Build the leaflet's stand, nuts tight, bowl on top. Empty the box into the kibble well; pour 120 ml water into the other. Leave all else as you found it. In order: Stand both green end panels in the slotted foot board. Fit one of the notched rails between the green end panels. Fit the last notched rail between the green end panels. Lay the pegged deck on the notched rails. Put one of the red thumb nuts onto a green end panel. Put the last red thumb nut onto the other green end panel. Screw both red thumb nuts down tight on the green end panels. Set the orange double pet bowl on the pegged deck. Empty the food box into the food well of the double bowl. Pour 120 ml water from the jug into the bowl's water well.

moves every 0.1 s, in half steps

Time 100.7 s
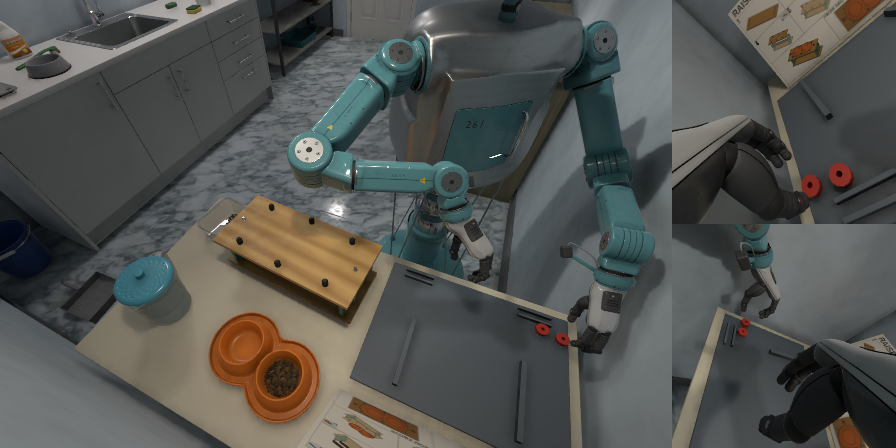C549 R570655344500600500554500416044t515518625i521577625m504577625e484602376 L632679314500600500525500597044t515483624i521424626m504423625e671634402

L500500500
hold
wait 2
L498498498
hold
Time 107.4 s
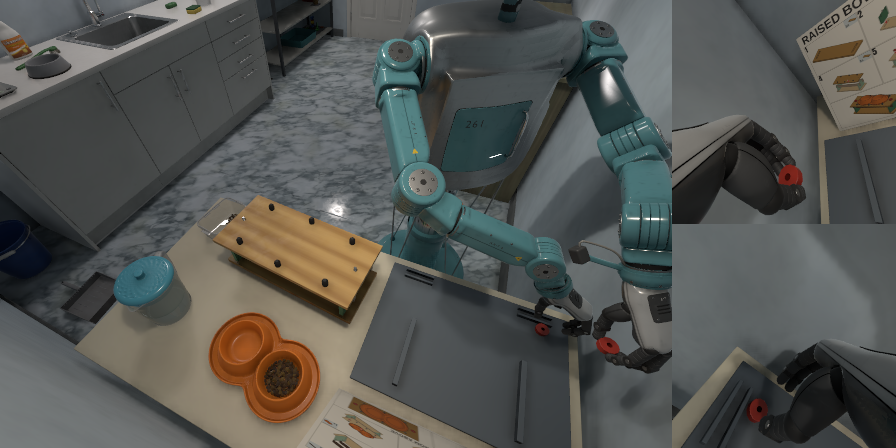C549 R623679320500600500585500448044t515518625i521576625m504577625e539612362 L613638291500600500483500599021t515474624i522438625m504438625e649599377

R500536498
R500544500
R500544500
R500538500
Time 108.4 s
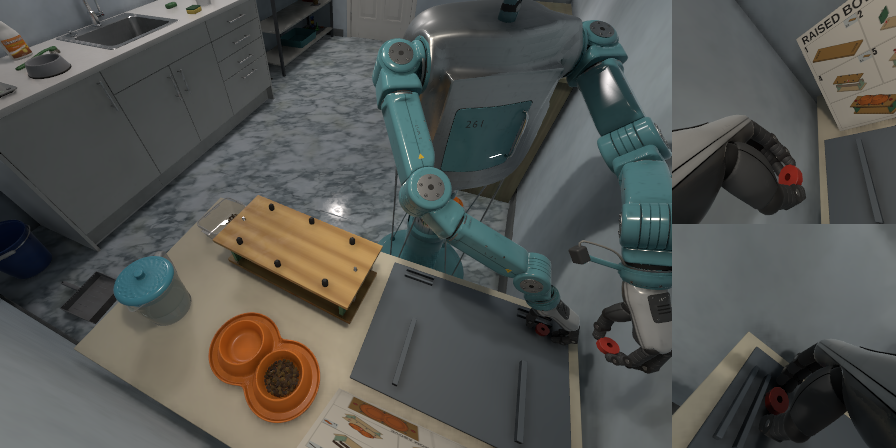C549 R623692320500600500585500448042t515518625i521576625m504576625e544618366 L613638291500600500483500599021t515474624i522438625m504438625e649599377

hold
Rt500505500i500495500m500495500
Rt500505500i500495500m500495500
Rt500505500i500495500m500495500
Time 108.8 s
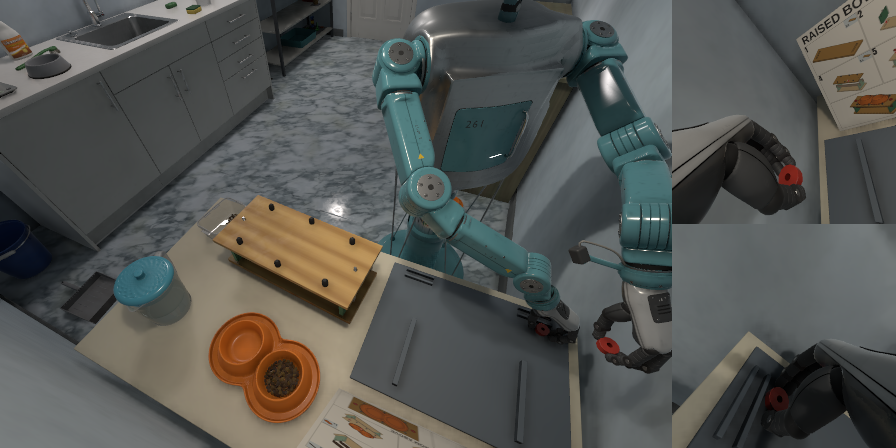C549 R623692320500600500585500448031t515524625i521570625m505569625e544618366 L613638291500600500483500599021t515474624i522438625m504438625e649599377

Rt500505500i500495500m500495500
Rt500505500i500494500m500495500
Rt500500499i500499500m500495500
Rm500494500
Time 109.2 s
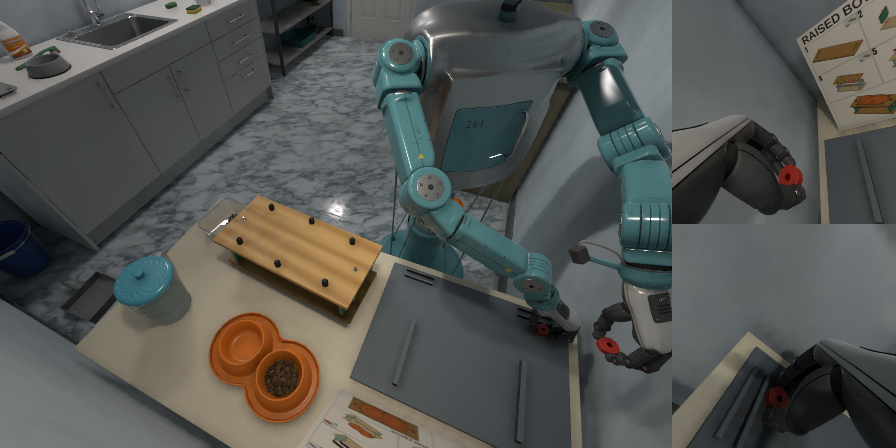C549 R623692320500600500585500448024t515526625i521566626m505564626e544618366 L613638291500600500483500599021t515474624i522438625m504438625e649599377

Rt500507498i500495498m500499499
Rt501513497i500492498m500499498
Rt501514497
Rt501512498m500498499
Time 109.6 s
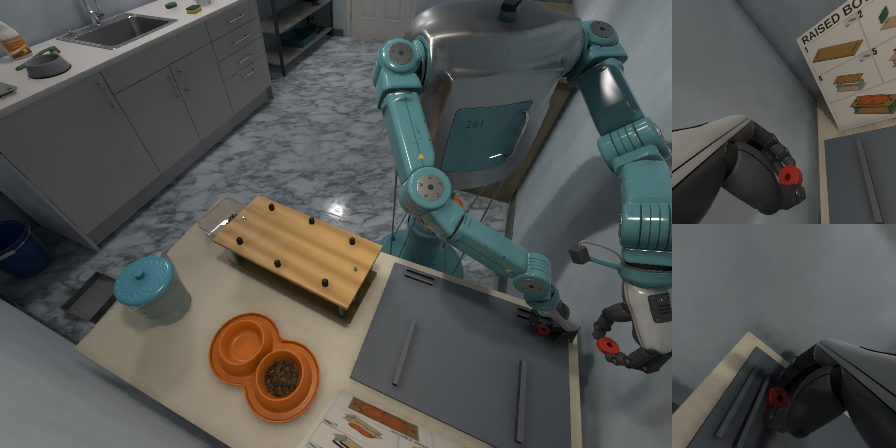C549 R623692320500600500585500448022t515528624i521565626m504564625e544618366 L613638291500600500483500599021t515474624i522438625m504438625e649599377

Ri500492498m500497499
hold
Ri499491498
hold
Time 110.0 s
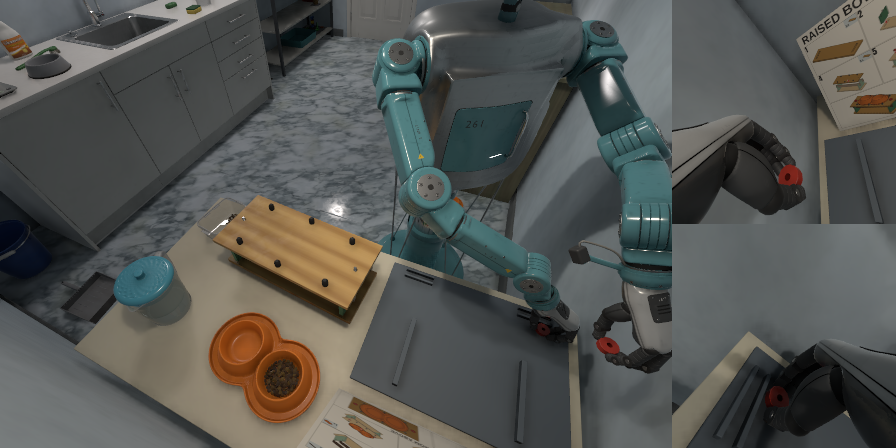C549 R623692320500600500585500448022t515528625i522565626m504564625e544618366 L613638291500600500483500599021t515474624i522438625m504438625e649599377

R498484500t502512497
R492456503500498500500e470476483 L500502502500498500500
R475436508500496500500i500490497e443466475 L501504508500494500500e508498499
R447434517500492500500t502513497 L503508516500490500500e518504500
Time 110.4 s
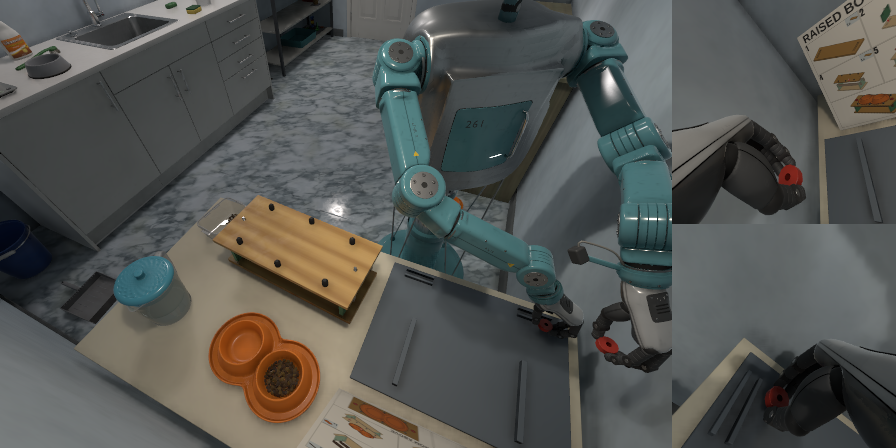C549 R620684320500600500586500449022t515528625i521565626m504564625e538613363 L613639292500600500481500598021t515474624i522438625m504438625e649599377

R424444523502488500500t502514496i500489497m500496499 L506510522500488500500e522506500
R410456526502486500500 L504514526502484500500e520506502
R406464529502486500500 L506514526502482500500e516506502
R404468531502486500500i499489497 L506514526502484500500e514512505
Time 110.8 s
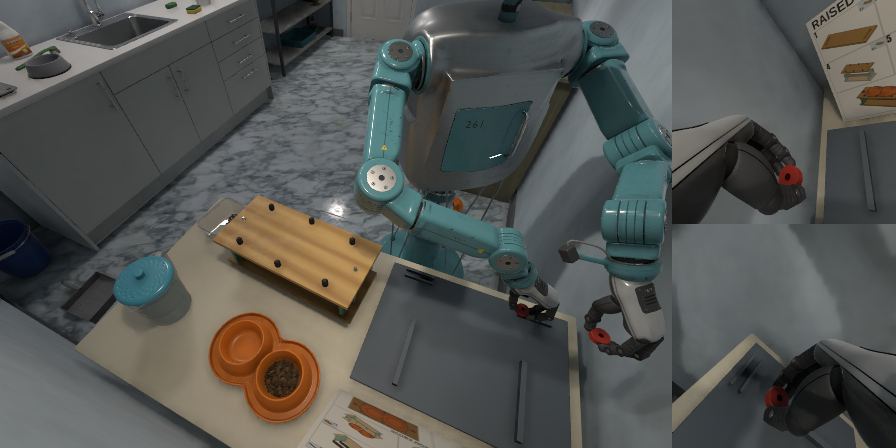C549 R603673326501600500590499457021t515528624i522565626m504563625e515608362 L614642297500600500470500596021t515474624i522438625m504438625e654601377

R404468531502486500500 L509514527500484500500e513516505
R404468531500486502500 L507516528500482500500
R410468528500486502500 L506516526502484500500
R416470526502486500500 L506512522502486500500
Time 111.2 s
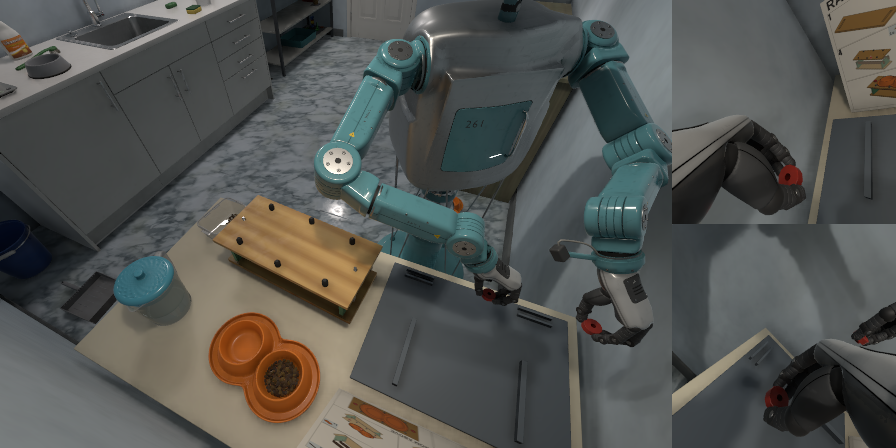C549 R583666332500600499594500466021t515528624i522565626m504563625e496601368 L616645303500600500459500591021t515474624i522438625m504438625e656604379

R440478520502490500500 L505508516500488500500
R471490509 L501504508
L500502502
hold
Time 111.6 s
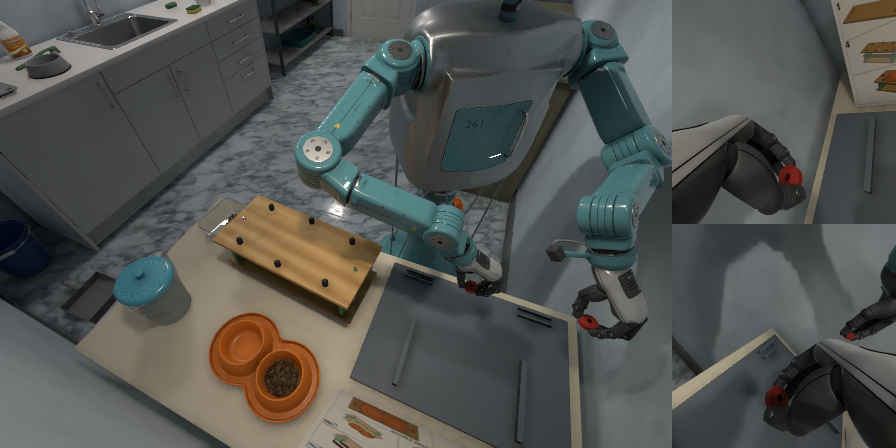C549 R574663335500600500596500470021t515528624i522565626m504563625e489599372 L616646305500600500454500589021t515474624i522438625m504438625e656606379

hold
R500496500 L500494500
R500486500e501502508 L500484500e489498507
R500470500e501496514 L500470500e479490514
